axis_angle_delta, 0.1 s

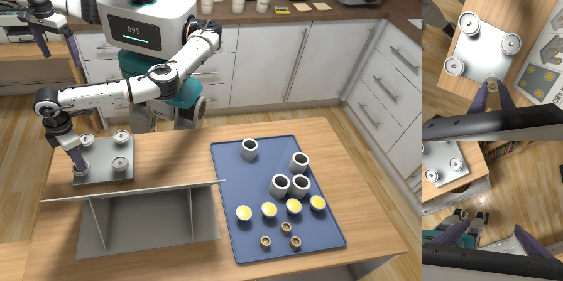R 259 -259 232, 0 0 -100, 0 -100 0, 128. L 564 1 90, 0 0 -100, 45 89 0, 28. Base. Camera 928 561 837, -63 -20 -75, -35 93 5

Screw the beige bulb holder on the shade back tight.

right position: 0.0 0.0 0.0
left position: 0.0 0.0 0.0; gripper: 4.3
base: 0.0 0.0 0.0
